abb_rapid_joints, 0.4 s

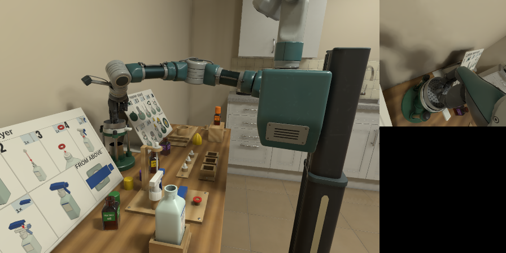R joints 99 2 -98 62 64 -98 107, 667 41 195, 4 -1 -100, 67 -74 4, 7, tips 14 35 124, 25 57 125, 6 56 125, -10 43 56, -22 42 51. Torso joints 645. Base. Camera 73 730 420, 35 -90 -27, -93 -37 3
MoveAbsJ [99.1,1.5,-97.9,62.4,63.5,-98.3,106.5], vmax, fine, tool0;
g_MoveTo 6.9;
Set_thumb [14.4,35.0,123.8];
Set_index [24.5,57.4,125.4];
Set_middle [5.9,56.3,124.6];
Set_ring [-10.3,43.0,55.6];
Set_little [-22.0,41.8,50.8];
Set_torso [645.4];
Set_base [0.0,0.0,0.0];

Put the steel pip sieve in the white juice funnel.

MoveAbsJ [98.3,1.6,-98.1,62.7,63.0,-97.9,107.0], vmax, fine, tool0;
g_MoveTo 0.0;
Set_thumb [16.3,46.9,119.8];
Set_index [22.4,49.4,122.4];
Set_middle [6.5,51.8,122.4];
Set_ring [-10.4,43.2,55.2];
Set_little [-21.3,41.0,51.6];
Set_base [-0.2,0.0,0.0];
